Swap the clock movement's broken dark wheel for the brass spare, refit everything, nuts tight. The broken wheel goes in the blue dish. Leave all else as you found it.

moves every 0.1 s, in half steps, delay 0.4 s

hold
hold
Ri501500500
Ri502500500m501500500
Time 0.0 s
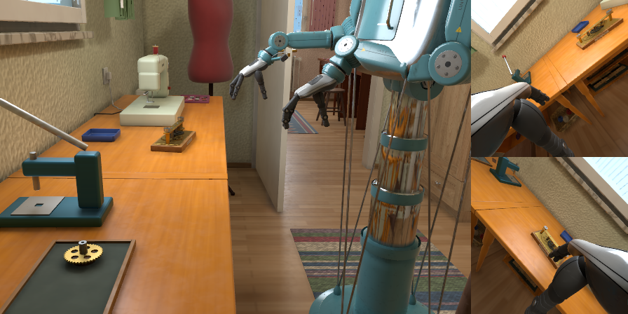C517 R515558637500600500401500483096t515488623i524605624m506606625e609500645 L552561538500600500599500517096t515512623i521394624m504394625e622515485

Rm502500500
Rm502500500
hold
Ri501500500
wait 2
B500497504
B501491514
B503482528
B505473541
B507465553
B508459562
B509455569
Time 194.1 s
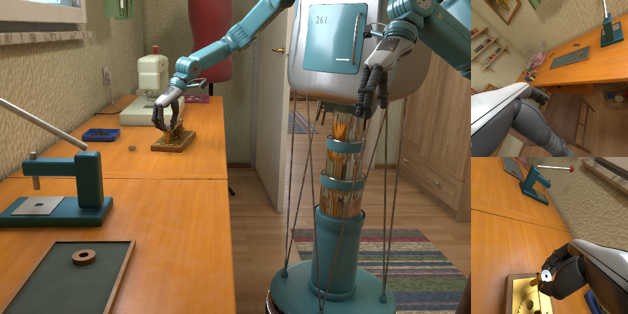C517 R444582606501600500417501444019t513529624i524562625m506563625e513513669 L571535459500600500560500580096t515512623i521394624m504394625e649521492

R498500499500614500500e504542368
R499498497500614500500
R499500497503614499500e464502374
R499500497503614499500
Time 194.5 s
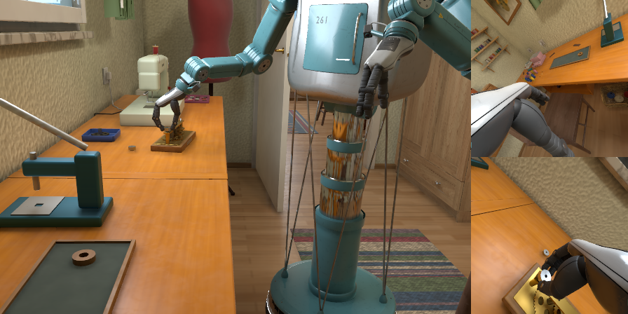C517 R444582607500600499401500517019t515529624i524562625m506562625e524531648 L571535459500600500560500580096t515512623i521394624m504394625e649521492

R499498497503614499500e438470394
R499498497501614498500
R499498497501614498500
R499498497501604498500t502510497i499496499m500498499
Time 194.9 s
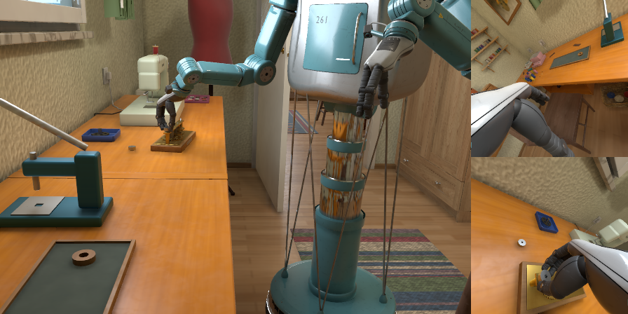C517 R444582607500600499444501583019t515528625i524562625m506562625e519533623 L571535459500600500560500580096t515512623i521394624m504394625e650520492

R499498497501564498500t501503500i500499500m500499500
R499498497501526498500t501499500i500501500m500501500
Rt501498500i500501500
R499498497498492499500t501498500i500502500m500502500
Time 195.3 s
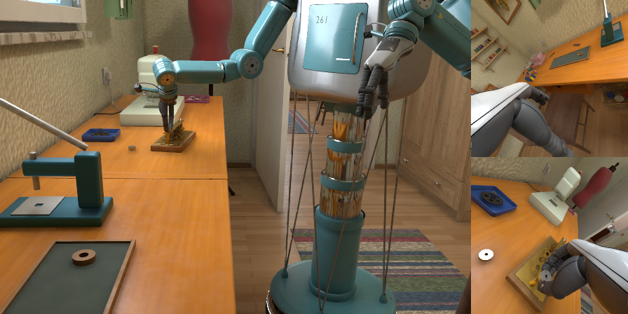C517 R444582607499600500522500598018t514529624i524562625m506562625e505522605 L571535459500600500560500580096t515512623i521394624m504394625e650520492

R498500499498452499500t501498500i500503500m500502500
R501500498500410500500t501495500i500507500m500506500
R503500497500390500500t501496500m500506500e577562574
R503500499500386500500t501498500m500504500
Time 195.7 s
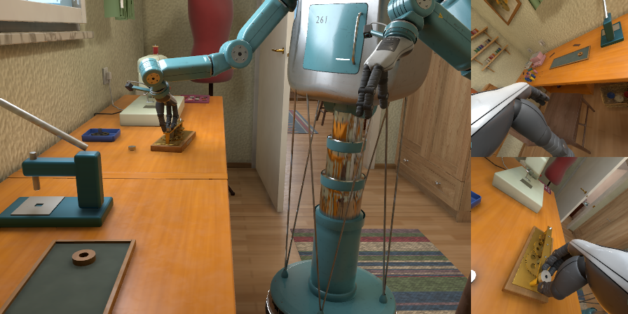C517 R444581607500600500540500591022t514526625i524563626m506564625e502520604 L571535459500600500560500580096t515512623i521394624m504394625e649520492

R500502500500386500500
R500502500500388500500
R500500500500388500500e531500626
R500500500498386499500
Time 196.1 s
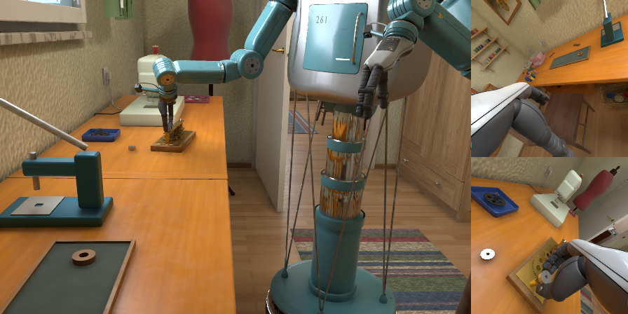C517 R444581607500600500480500598033t515522625i524570626m506570625e516531618 L571535459500600500560500580096t515512623i521394624m504394625e649520492

R500500500498386499500
R500500500498388499500
R497500501498388499500e460424620
R497500501498390499500
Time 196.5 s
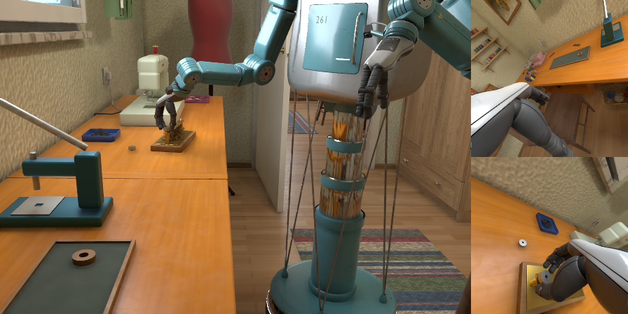C517 R444581606500600501415499552033t515523625i524571626m506571625e523532642 L571535459500600500560500580096t515512623i521394624m504394625e650520492

R497498503496402498500
R497498503496416498500
R495496502496424498500
R493496506498432499500
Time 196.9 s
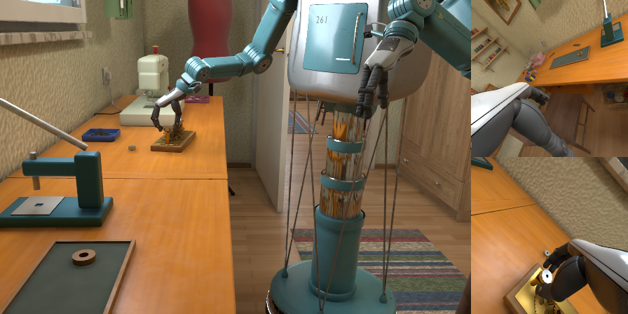C517 R444582606500600501403500474033t515523625i524571626m506571625e517518666 L571535459500600500560500580096t515512623i521394624m504394625e650520492

R490496509500440500500
R490496507500442500500
R492496503498434499500
R496498500498418499500
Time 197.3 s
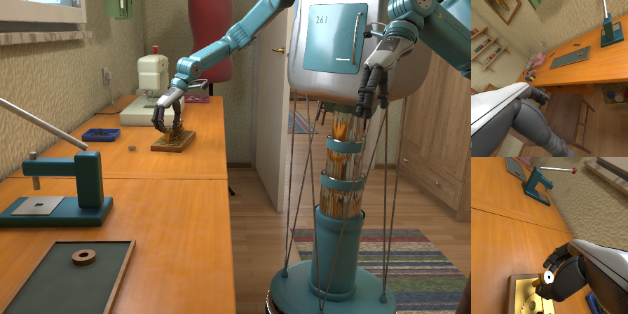C517 R445582606500600501437501423033t515523625i524571626m506571625e501500672 L571535459500600500560500580096t515512623i521394624m504394625e649520492

R499500497498406499500
R499500497500396500500
R499498497500400500500
R499496497500436500500
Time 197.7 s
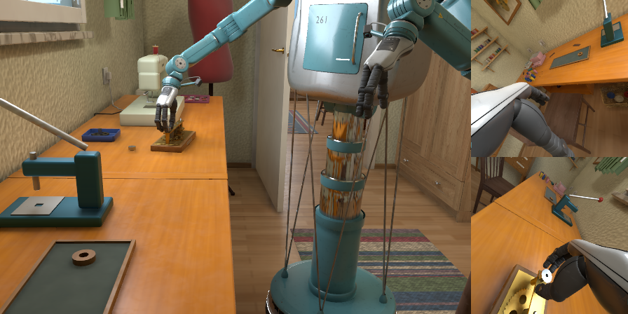C517 R444582607500600501477501403033t515523625i524571626m506571625e497502666 L571535459500600500560500580096t515512623i521394624m504394625e649520492

hold
hold
hold
hold
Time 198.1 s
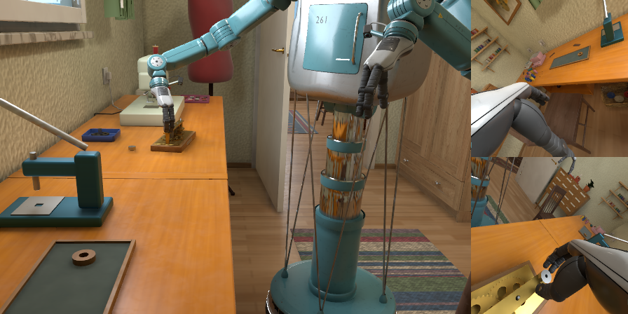C517 R444581606500600499544499410033t515523625i524571626m506571625e489505649 L571535459500600500560500580096t515512623i521394624m504394625e649520492

hold
Rt500505500i500496500m500497500
Rt500507500i500494500m500495500
Rm500495500
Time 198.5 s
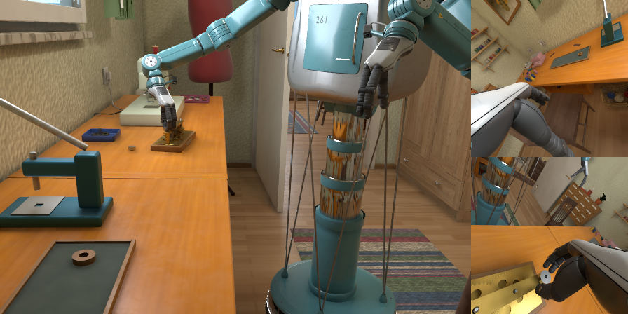C517 R444581606500600500548500412033t515523625i524571626m506571625e489505648 L571535459500600500560500580096t515512623i521394624m504394625e649520492

Rt500506500i499494500m500495500
Rt500500499i500494500m500495500
Ri500494500m500495500
Rt500503499i500498499m500499500
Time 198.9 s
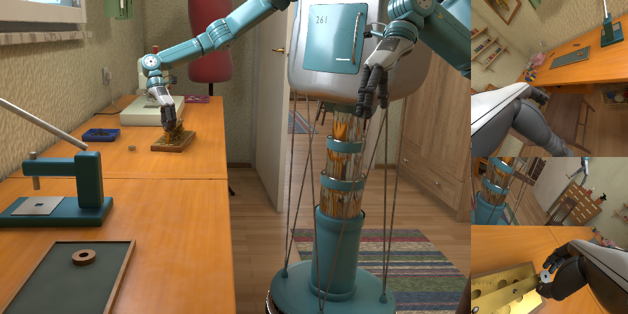C517 R444581606500600500548500412025t515527625i524566626m506567625e489505648 L571535459500600500560500580096t515512623i521394624m504394625e649520492

Rt500510498i499497498m500499499
Rt501516497i499495498m500497498
Rt501517496i498493498m500495498
R500500500500510500500t501515496
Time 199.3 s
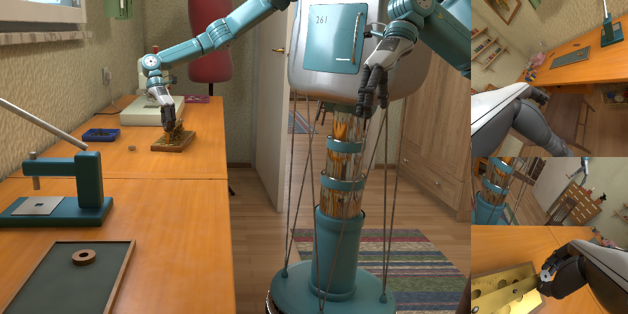C517 R444581606500600500547500412021t515526624i525562626m506562626e489505648 L571535459500600500560500580096t515512623i521394624m504394625e649520492

R500500500500548500500
R500500500500586500500m499495498
R500500500500600500500
R499500502499598502500
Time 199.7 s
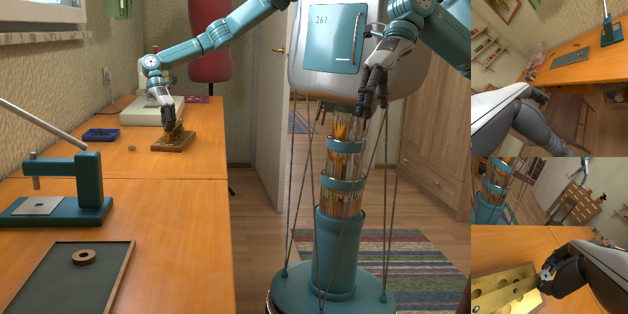C517 R444581607500600500547500412018t516530624i524563626m507563625e489505649 L571535459500600500560500580096t515512623i521394624m504394625e649520492

R498500499499586502500
R498500499499574502500
R501500498498566499500e518494523
R502500496498564499500e541532512
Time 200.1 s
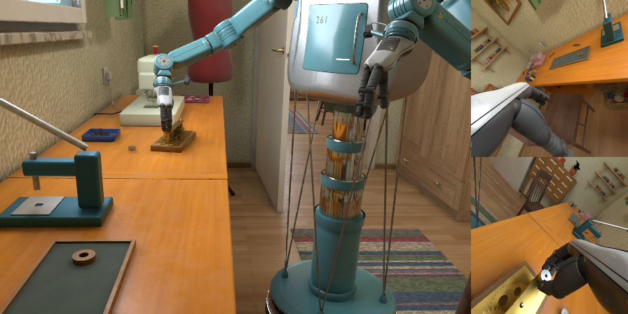C517 R444582607500600501491501400018t514530624i524563626m506563625e498502666 L571535459500600500560500580096t515512623i521394624m504394625e650520492

R500500496498570499500
R499500497499578502500e574584482
R498500499499588502500t505514497m500494498
R497500501500600500500
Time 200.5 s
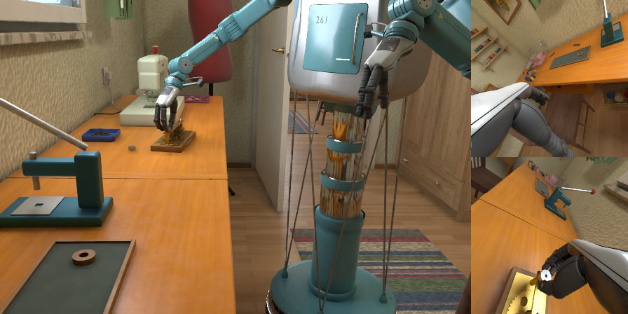C517 R444582607500600501443501418018t514530624i524563626m506563625e503501672 L571535459500600500560500580096t515512623i521394624m504394625e649520492

R497500501500610500500
R498500499502616501500
R498502499502616501500
R500502500503614499500e500538368
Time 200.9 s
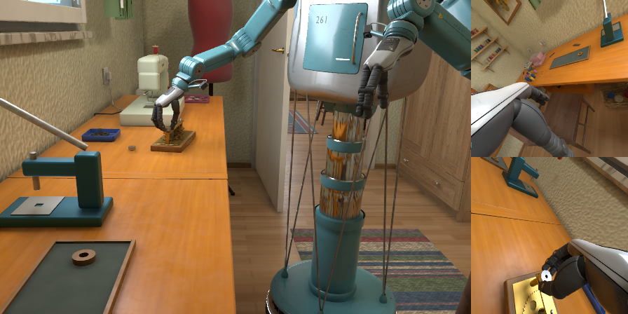C517 R444581606500600500408500462018t514529624i524562625m506563625e518520665 L571535459500600500560500580096t515512623i521394624m504394625e649520492

R501500498501614498500
R501502498501614498500e461500375
R501502498503614499500e446484386
R499500497503614499500
